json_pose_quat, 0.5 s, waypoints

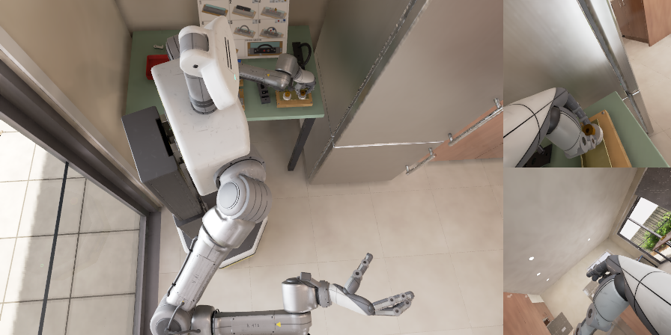R 312 -531 470, 96 24 14, 18 -91 37, 104, tips 9 -10 133, 25 112 135, 7 113 135, -11 113 131. L 558 257 58, 0 2 -100, -98 19 1, 8, tips 16 -33 134, 17 -67 135, 7 -47 71, -11 -45 62. Base. Camera -22 -415 1263, 16 32 -93, 92 -39 2
{"right": {"position": [0.312, -0.531, 0.470], "rotation": [0.051, 0.625, 0.203, 0.752], "gripper": 0.104, "thumb": [0.009, -0.010, 0.133], "index": [0.025, 0.112, 0.135], "middle": [0.007, 0.113, 0.135], "ring": [-0.011, 0.113, 0.131]}, "left": {"position": [0.558, 0.257, 0.058], "rotation": [0.006, -0.636, 0.772, 0.009], "gripper": 0.008, "thumb": [0.016, -0.033, 0.134], "index": [0.017, -0.067, 0.135], "middle": [0.007, -0.047, 0.071], "ring": [-0.011, -0.045, 0.062]}, "base": [0.000, 0.000, 0.000]}

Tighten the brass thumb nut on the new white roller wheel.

{"left": {"position": [0.559, 0.260, 0.057], "rotation": [-0.001, -0.135, 0.991, 0.002], "gripper": 0.000, "thumb": [0.017, -0.051, 0.128], "index": [0.019, -0.050, 0.129], "middle": [0.007, -0.048, 0.068], "ring": [-0.011, -0.047, 0.060]}}
